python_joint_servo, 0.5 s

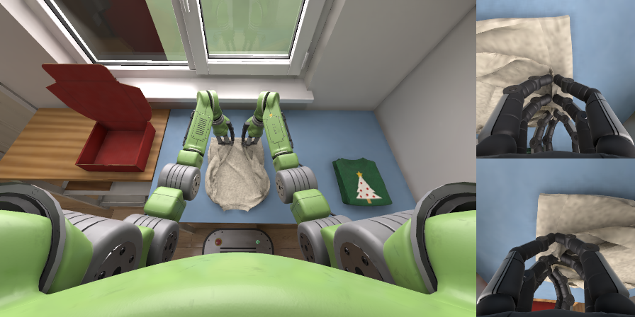R joints -10 10 44 46 155 119 -38, 568 -43 33, 0 27 -96, -99 -16 -5, 0, tips 19 -6 146, 18 4 147, -18 14 145, -18 -2 146. L joints -10 11 46 42 156 117 -38, 575 45 33, 0 -26 -96, 98 -17 5, 0, tips 19 3 145, 18 -13 145, -18 -14 146, -18 2 146. Torso joints 669. Base. Head 0 62. Camera 99 0 737, 47 0 -88, 0 -100 0
right.servo_j([-0.179, 0.172, 0.766, 0.810, 2.700, 2.084, -0.662])
right.gripper.move(0.000)
right.move_thumb(0.019, -0.006, 0.146)
right.move_index(0.018, 0.004, 0.147)
right.move_middle(-0.018, 0.014, 0.145)
right.move_ring(-0.018, -0.002, 0.146)
left.servo_j([-0.174, 0.189, 0.799, 0.730, 2.717, 2.047, -0.661])
left.gripper.move(0.000)
left.move_thumb(0.019, 0.003, 0.145)
left.move_index(0.018, -0.013, 0.145)
left.move_middle(-0.018, -0.014, 0.146)
left.move_ring(-0.018, 0.002, 0.146)
torso.move(0.669)
base.move(0.000, 0.000, 0.000)
head.move(0.000, 1.082)

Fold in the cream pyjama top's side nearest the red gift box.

right.servo_j([-0.179, 0.165, 0.776, 0.814, 2.693, 2.096, -0.667])
right.gripper.move(0.023)
right.move_thumb(0.019, -0.020, 0.147)
right.move_index(0.018, 0.020, 0.147)
right.move_middle(-0.018, 0.020, 0.147)
right.move_ring(-0.018, -0.021, 0.147)
left.servo_j([-0.173, 0.172, 0.814, 0.741, 2.710, 2.061, -0.667])
left.gripper.move(0.024)
left.move_thumb(0.019, 0.020, 0.147)
left.move_index(0.018, -0.020, 0.146)
left.move_middle(-0.018, -0.021, 0.147)
left.move_ring(-0.018, 0.021, 0.147)
